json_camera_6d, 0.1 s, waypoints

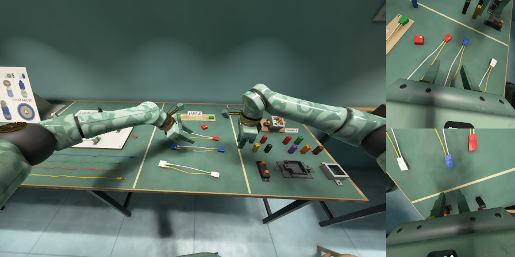R 197 60 540, 0 71 70, 16 -69 71, 26. L -10 34 583, 70 42 58, 17 68 -71, 50. Base. Camera 508, 0 -71 -70
{"right": {"position": [0.197, 0.060, 0.540], "rotation": [-0.987, -0.112, 0.114, 0.159, -0.691, 0.705], "gripper": 0.026}, "left": {"position": [-0.010, 0.034, 0.583], "rotation": [0.694, -0.595, -0.406, 0.173, 0.685, -0.708], "gripper": 0.050}, "base": [0.000, 0.000, 0.000]}

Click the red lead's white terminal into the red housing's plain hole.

{"right": {"position": [0.203, 0.061, 0.540], "rotation": [-0.987, -0.110, 0.116, 0.160, -0.690, 0.706], "gripper": 0.026}, "left": {"position": [0.014, 0.030, 0.583], "rotation": [0.687, -0.617, -0.384, 0.218, 0.679, -0.701], "gripper": 0.050}, "base": [0.000, 0.000, 0.000]}
